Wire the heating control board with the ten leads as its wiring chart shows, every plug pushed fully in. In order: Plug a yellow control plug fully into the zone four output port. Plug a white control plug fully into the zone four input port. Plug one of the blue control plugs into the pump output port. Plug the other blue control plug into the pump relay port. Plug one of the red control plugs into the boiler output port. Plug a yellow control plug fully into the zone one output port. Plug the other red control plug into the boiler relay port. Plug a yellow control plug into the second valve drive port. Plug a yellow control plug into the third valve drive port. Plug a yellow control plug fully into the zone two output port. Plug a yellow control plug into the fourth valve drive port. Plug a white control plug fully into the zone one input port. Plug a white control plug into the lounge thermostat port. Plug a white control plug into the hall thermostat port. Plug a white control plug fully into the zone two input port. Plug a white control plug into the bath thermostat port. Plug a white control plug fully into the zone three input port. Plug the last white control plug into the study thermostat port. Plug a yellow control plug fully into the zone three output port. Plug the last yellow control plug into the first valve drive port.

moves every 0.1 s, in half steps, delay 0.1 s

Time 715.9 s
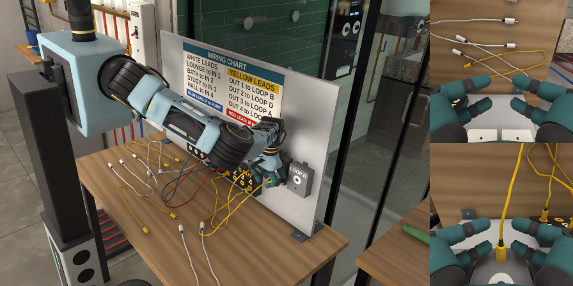C529 R547675493501600501438500578025t519480609i519520609m481521609r481479609e510600428 L418669607503600502437500578024t519520609i519480609m481480609r481520609e345584602

hold
R497494498 L500502497500504500500
R494488495 L504506495500508500500
R486476489501500498500 L513514490500520500500
R473462479502500497500 L524526483502534501500
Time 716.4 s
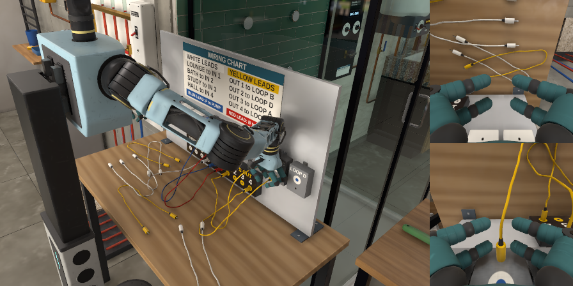C529 R547674493501600501438500578025t519480610i519520609m481520609r481480609e510600427 L418670607503600502439500580024t519520609i519480609m481480609r481520609e346585602

R450460460504500495500 L537538476500552503500
R420472436 L548550469500566503500
R402488421 L554558464500576503500
R399498422 L557562461500582503500
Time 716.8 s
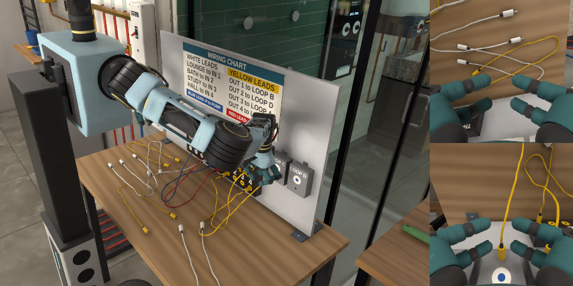C529 R539669486504600502438501578025t519480610i519520609m481520609r481480609e508595419 L424676604502600501464500593024t519520609i519480609m481480609r481520609e351592603

R412502434 L560562461500584503500
R433502452 L560564461502584504500e573558495
R457502471 L561574462502584504500
R477502484 L560588463503582502500
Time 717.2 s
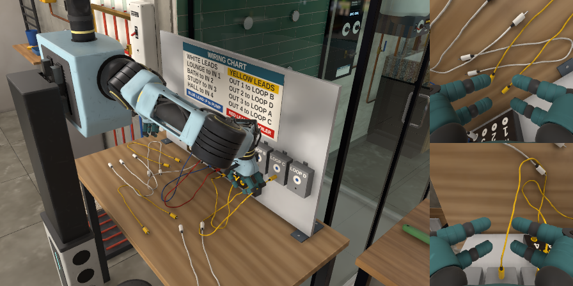C529 R526669476504600503438501578025t519480610i519520609m481520609r481480609e503586407 L434686597500600500509500600024t519520609i519480609m481480609r481520609e361603602

L548600469502568501500
L530604478500544500500
L514594488500522500500
L502574494
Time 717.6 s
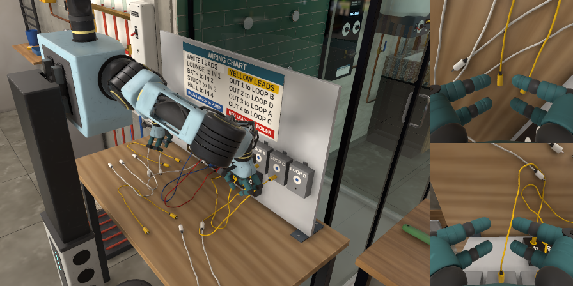C529 R524669475504600503438500578025t519480610i519520609m481520609r481480609e503584406 L441702593498600500543500590024t519520609i519480609m481480609r481520609e373612599

L498546499
L496524499501500498500
hold
hold
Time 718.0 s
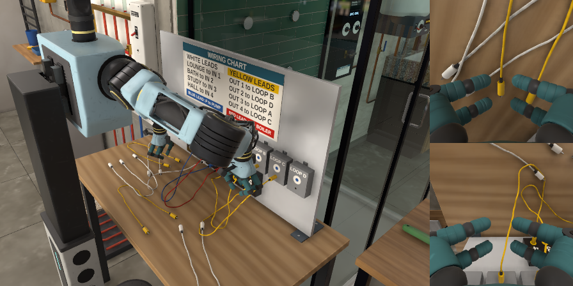C529 R524669475504600502438500578025t519480610i519520609m481520609r481480609e503584406 L442710593498600501545500589024t519520609i519480609m481480609r481520609e377616596

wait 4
L498500503
hold
hold
hold
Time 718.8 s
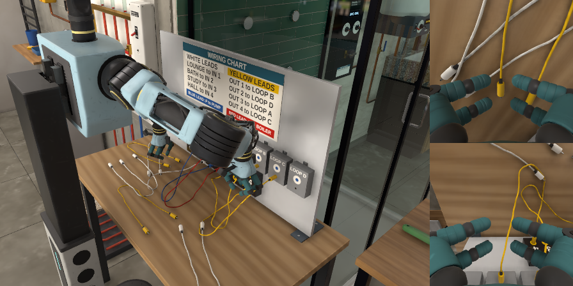C529 R524669475503600502438500578025t519480610i519520609m481520609r481480609e503584406 L442710593498600501545500589024t519520609i519480609m481480609r481520609e377616596

hold
L502502497
L511508493
L525516484500500497500
L540524476
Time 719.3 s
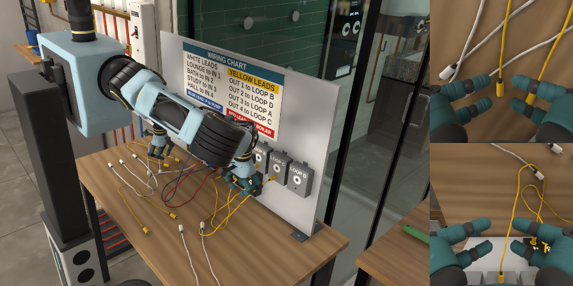C529 R524669475504600502438500578025t519480610i519520609m481520609r481480609e503584406 L443711593498600501545500589024t519520609i519480609m481480609r481520609e377616596

L548536472498500496500
L548544472
L533546481
L517542488500500497500
